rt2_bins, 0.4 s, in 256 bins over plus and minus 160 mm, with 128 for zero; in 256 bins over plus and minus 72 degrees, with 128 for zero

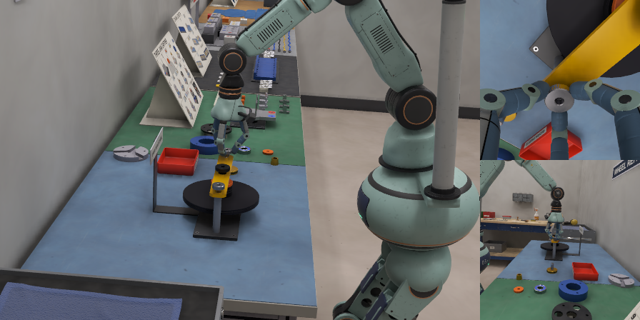R 475 70 1001, 1 1 -100, 97 26 1, 24, tips 0 -20 146, 17 10 146, -18 10 146. Base. Camera 353 1841 1648, 4 -93 -36, -100 -7 6

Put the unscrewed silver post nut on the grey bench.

0 128 128 129 127 128 209 239 128 128 128 128 128 128 128 128 128 128 128 128
